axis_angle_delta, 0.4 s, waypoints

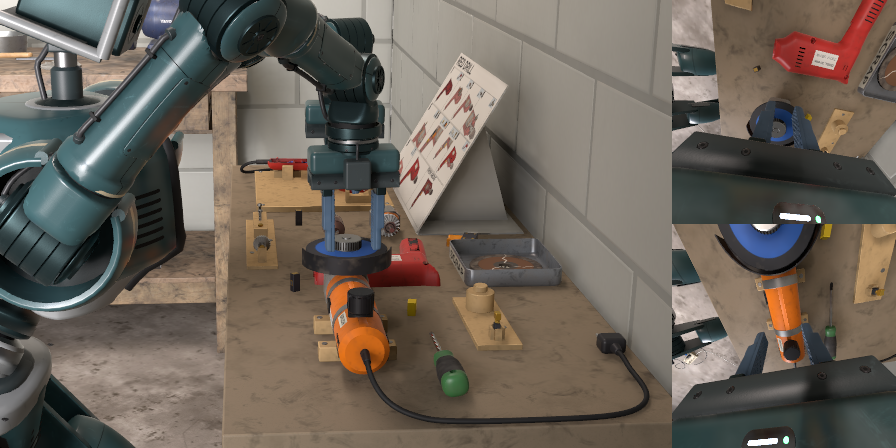R 381 6 948, 1 1 -100, 99 12 1, 48. L 372 215 969, -1 1 -100, 100 5 -1, 25. Base. Camera 337 -1363 1367, 2 96 -28, 100 -1 1

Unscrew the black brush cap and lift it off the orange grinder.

right position: 0.3 -6.1 -0.9; rotation: -0.70 0.15 -0.70 0.8
left position: 0.2 -2.9 0.0; rotation: -0.98 -0.19 -0.04 0.3; gripper: 2.4
base: 0.0 0.0 0.0
